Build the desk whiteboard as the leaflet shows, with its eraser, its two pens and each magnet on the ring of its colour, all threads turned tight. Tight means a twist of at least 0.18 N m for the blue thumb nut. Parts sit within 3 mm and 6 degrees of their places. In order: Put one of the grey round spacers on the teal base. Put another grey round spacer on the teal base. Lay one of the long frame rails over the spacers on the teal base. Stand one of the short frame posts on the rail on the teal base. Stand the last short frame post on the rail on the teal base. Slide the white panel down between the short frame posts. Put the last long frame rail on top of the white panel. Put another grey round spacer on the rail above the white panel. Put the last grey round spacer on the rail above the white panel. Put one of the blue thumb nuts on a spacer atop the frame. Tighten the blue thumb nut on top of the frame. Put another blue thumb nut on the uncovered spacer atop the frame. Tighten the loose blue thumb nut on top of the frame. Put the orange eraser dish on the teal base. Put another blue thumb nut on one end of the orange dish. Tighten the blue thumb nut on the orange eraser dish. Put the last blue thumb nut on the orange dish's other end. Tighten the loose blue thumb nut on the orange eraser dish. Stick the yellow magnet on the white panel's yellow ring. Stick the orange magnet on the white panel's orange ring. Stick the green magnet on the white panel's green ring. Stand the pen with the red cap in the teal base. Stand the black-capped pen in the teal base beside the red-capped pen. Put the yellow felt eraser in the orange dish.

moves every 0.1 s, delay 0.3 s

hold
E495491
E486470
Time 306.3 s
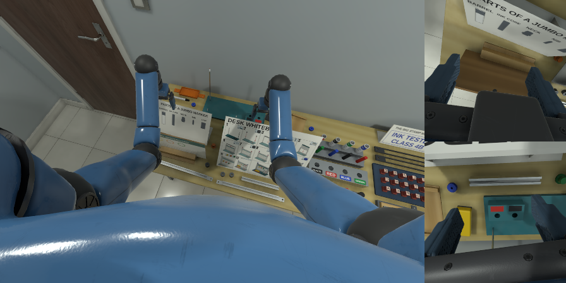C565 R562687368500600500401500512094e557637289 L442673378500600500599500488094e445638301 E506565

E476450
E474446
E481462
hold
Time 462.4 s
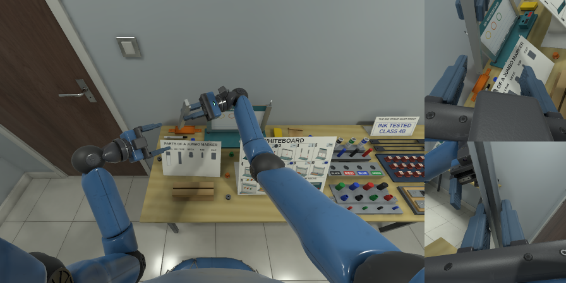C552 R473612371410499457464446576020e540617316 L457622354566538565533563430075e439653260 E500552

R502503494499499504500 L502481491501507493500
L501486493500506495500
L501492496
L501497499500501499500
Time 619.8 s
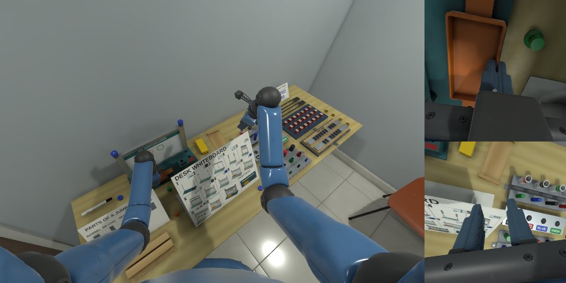C552 R533644390480590538552476582033e549635300 L427719355499600500558500418002e440648277 E500552

L500509499
L500507499
L500504499
hold
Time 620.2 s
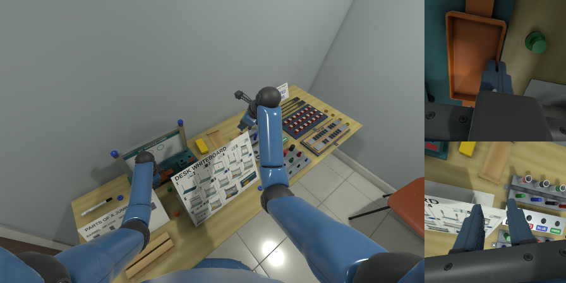C552 R533644390480590538552476582033e549635300 L427721356499600500558500418002e440648278 E500552

hold
hold
L500500500
hold
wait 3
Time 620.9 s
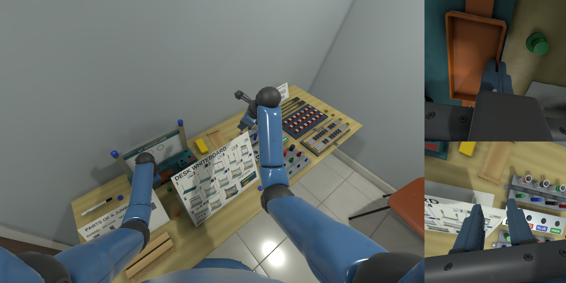C552 R533644390480590538552476582033e549635300 L427723356500600500558500418002e440648278 E500552

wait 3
L500500500500500500511
hold
L500501500
hold
hold
L500500500
hold
hold
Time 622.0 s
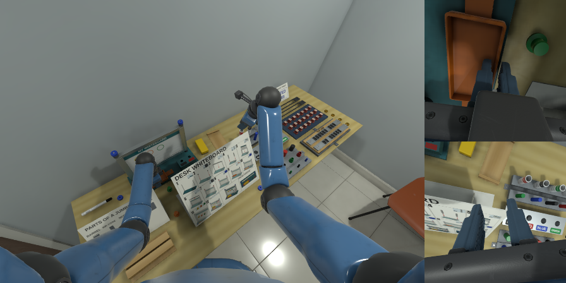C552 R533644390480590538552476582033e549635300 L427723356500600500558500418013e440648278 E500552

L500486499
L500472499
L500465499500499500500
L498464497500498500535
L493469493500497500500
L487478488500495500500
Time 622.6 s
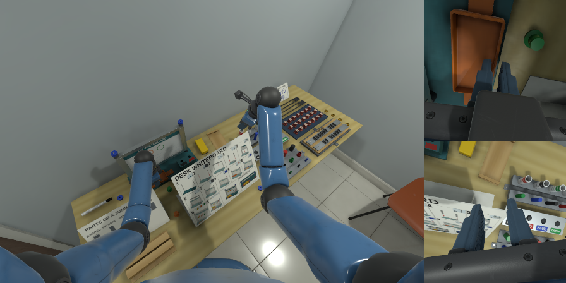C552 R533644390480590538552476582033e549635300 L427717355499600500558500418013e440648277 E500552

L479488484500493501500
L471496482501493501500
L464506480500495502500
L460515479500497502500
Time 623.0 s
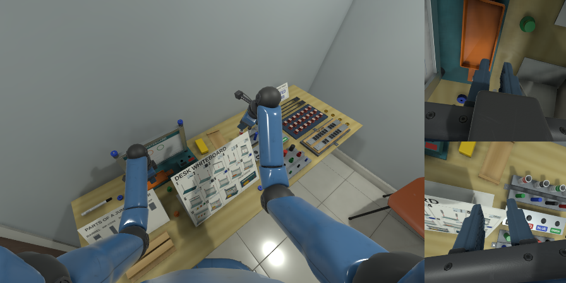C552 R533644390480590538552476582033e549635300 L424704352499600501562501421026e439649274 E500552

L459520480499500502500
L460519482498502502500
L462513487498504501500
L464507492499506500500
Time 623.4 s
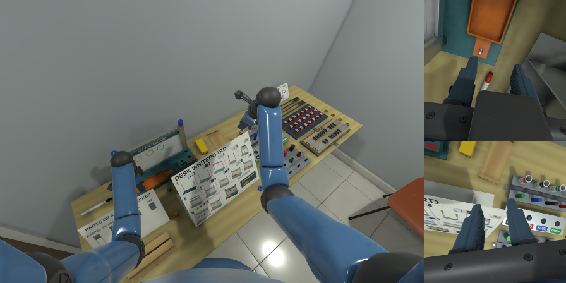C552 R533644390480590538552476582033e549635301 L409706344497600501568503426048e437651268 E500552

L467499498500506499500
L472493502500505498500
L478489505500504498500
L483490505501503498500
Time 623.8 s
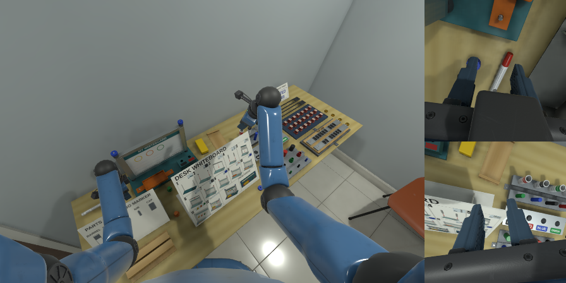C552 R533644390480590538552476582033e549635301 L394712339496600499564502423048e432650268 E500552

L491494503
hold
hold
hold
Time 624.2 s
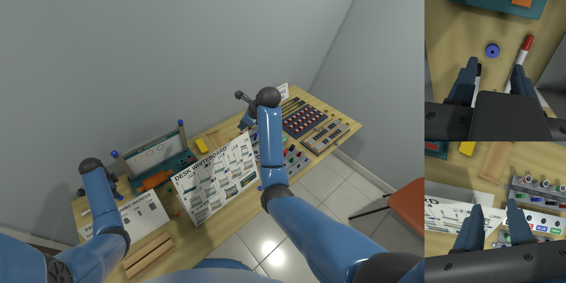C552 R533644390480590538552476582033e549635300 L383709340499600500558500419048e426648273 E500552

hold
L500511499
L499522499
L499528499
L499528499
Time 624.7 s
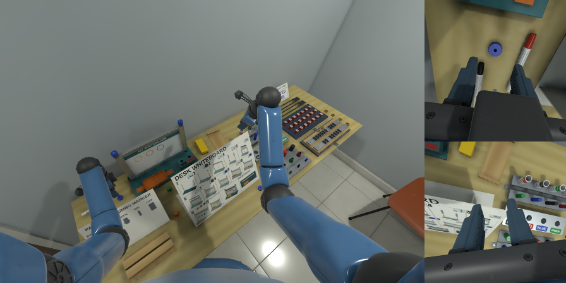C552 R533644390480590538552476582033e549635301 L381708340500600500558500418048e426647273 E500552

L499526499
L499521499
L500516499
L500512500
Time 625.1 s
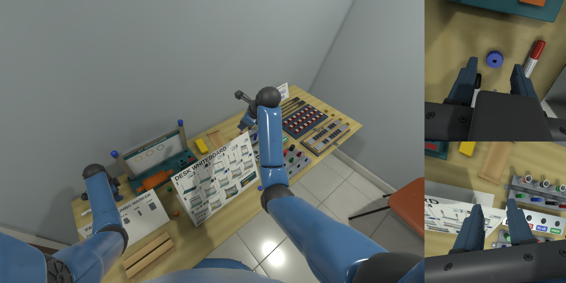C552 R533644390480590538552476582033e549635300 L381721339500600500558500419048e425647274 E500552

L500507500
hold
hold
hold
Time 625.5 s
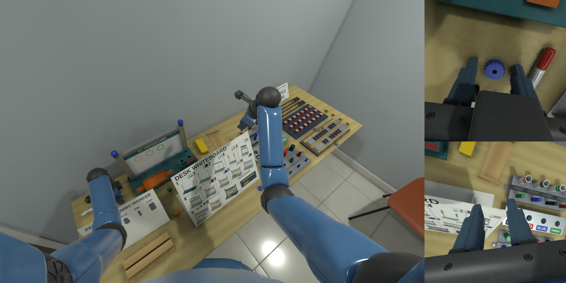C552 R533644390480590538552476582033e549635300 L381728339500600500558500419048e424646276 E500552

L500499500500500500470
hold
hold
hold
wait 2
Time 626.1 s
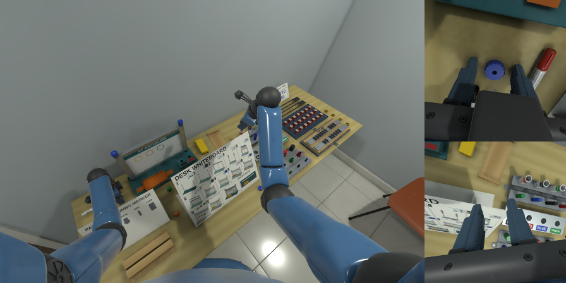C552 R533644390480590538552476582033e549635300 L381728339500600500558500419046e424646276 E500552

hold
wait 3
L500487500
L501475499
L504473498500499499500
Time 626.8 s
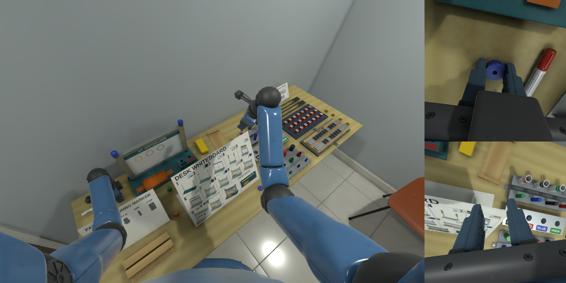C552 R533644390480590538552476582033e549635300 L381728339500600500558500419026e424646276 E500552

L510477498499497498500
L521481499499493496500
L532485499500489495500
L540487503501486494500
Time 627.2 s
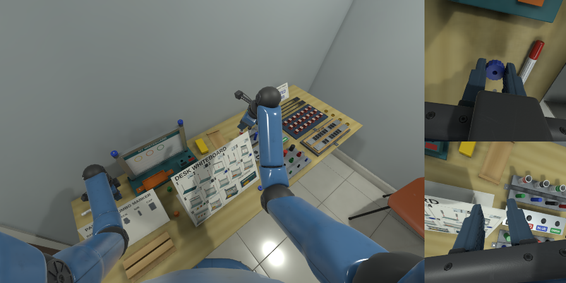C552 R533644390480590538552476582033e549635301 L382719339501600500559500419026e425647274 E500552

L545487509501484494500
L546486517502484495500
L545486523503485496500
L543487528504486498500
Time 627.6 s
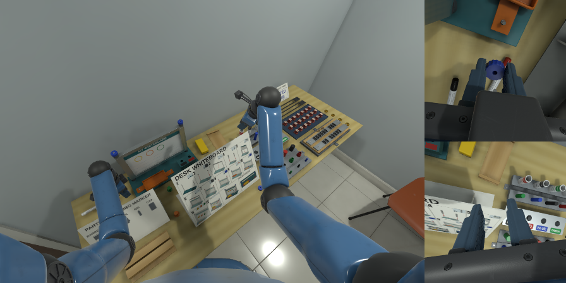C552 R533644390480590538552476582033e549635300 L397712340508600502572495431026e430650270 E500552

L542488531504488499500
L542490532504490499500
L542494531504492500500
L540500527502495501500
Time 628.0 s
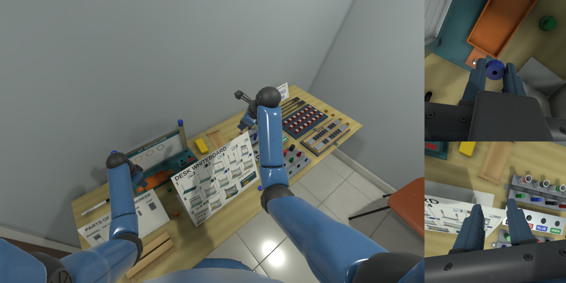C552 R533644390480590538552476582033e549635301 L416706351510599508586495449026e436650270 E500552

L537504524500496501500
L531508521499498501500
L524511517497499502500
L512511514496500503500
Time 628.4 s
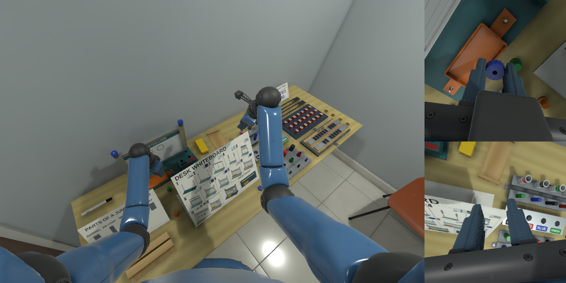C552 R533644390480590538552476582033e549635300 L432704362509599513590497457026e440649275 E500552

L502509513496501503500
L493506512496501503500
L488502510496501503500
L491500506
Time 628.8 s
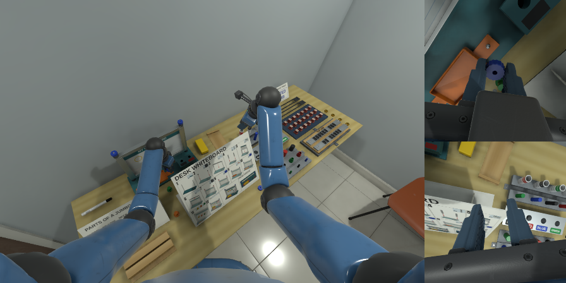C552 R533644390480590538552476582033e549635300 L443709371505600508591499459026e443645285 E500552

hold
hold
hold
L502507500498500501500
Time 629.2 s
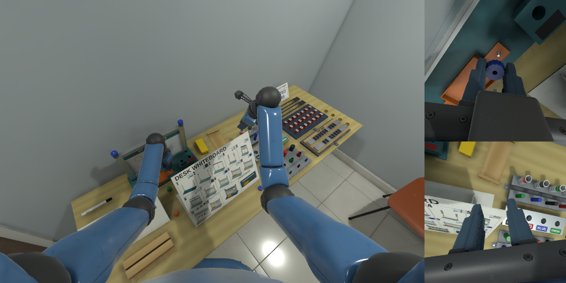C552 R533644390480590538552476582033e549635300 L440711374502600503591500458026e443640293 E500552

L505514500497500502500
L505516500
L503515501499500501500
L501512500
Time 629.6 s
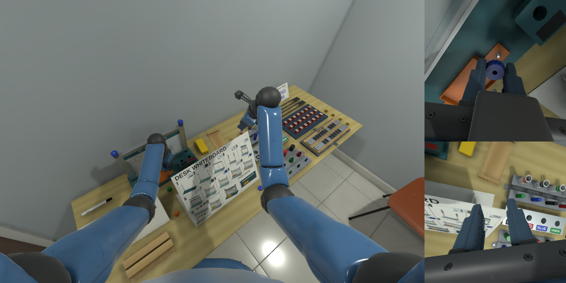C552 R533644390480590538552476582033e549635301 L440713375501600502591500458026e443639295 E500552

L501508500
hold
L500500500
hold
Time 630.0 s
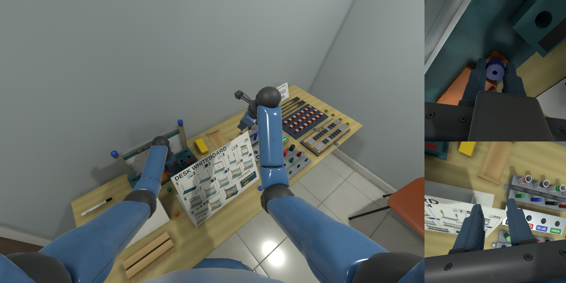C552 R533644390480590538552476582033e549635300 L441719374499600500591501458026e444637298 E500552

hold
L500502499
L500505499
L500505500
L500504500
hold
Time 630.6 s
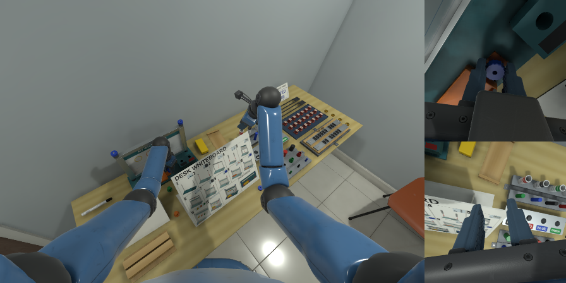C552 R533644390480590538552476582033e549635300 L441720375499600500591501458026e444637298 E500552

hold
L500501500
L500502500500503500500
L500502500500520500500
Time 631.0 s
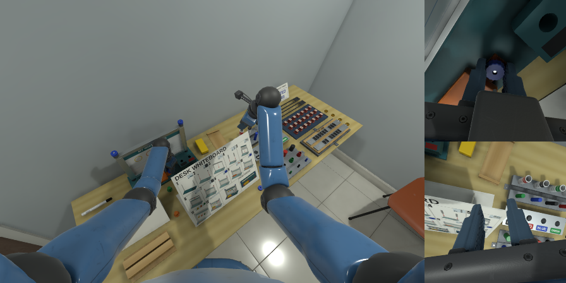C552 R533644390480590538552476582033e549635300 L441722375499600500591501458026e444636299 E500552

L500502500500539500500
L500502500500548500500
L500502499499550500500
L500502499499550500500
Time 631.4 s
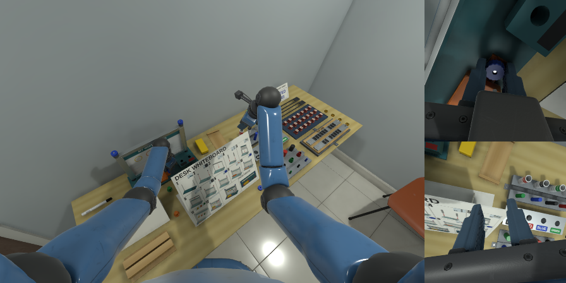C552 R533644390480590538552476582033e549635301 L441722375499600500580501440026e443636300 E500552

L500502499500546500500
L500501499500529500500
hold
L500501499499502500500
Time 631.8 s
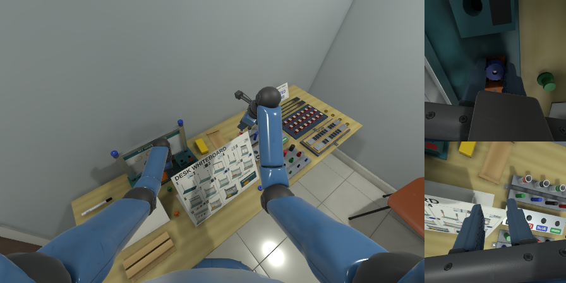C552 R533644390480590538552476582033e549635301 L441722375499600500519500402026e443636300 E500552

hold
hold
L500501499500500500510
L500501499500500500507
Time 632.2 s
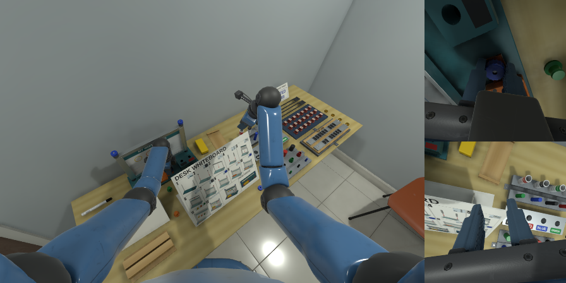C552 R533644390480590538552476582033e549635301 L441722375499600500503500400026e443636299 E500552

hold
L500501500
L500500501500497500500
L503499501500480500500
